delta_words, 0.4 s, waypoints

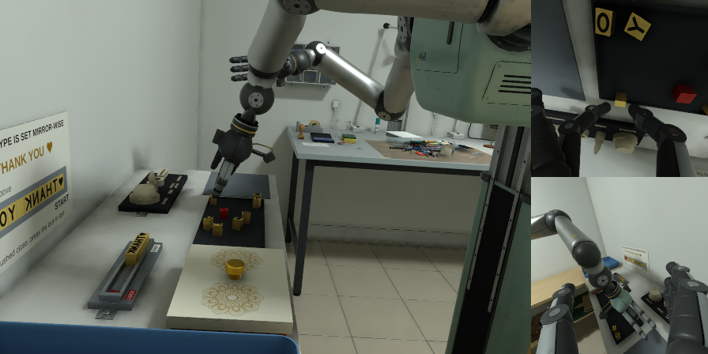R -11 28 1111, -45 7 -89, -88 12 45, 126, tips 0 -75 145, 23 74 147, 0 74 147, -23 74 147. L -92 305 962, -34 94 8, 3 10 -99, 25, tips 0 22 145, 23 -102 129, 0 -20 147, -23 -100 131. Base. Camera 1152, 2 27 96, 100 -7 0

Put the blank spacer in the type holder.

R right 0 tipaway 0 L left 7 down 15 away 1 tipaway 0 close 3t500498500i500500500m500502500r500498498 B500500500
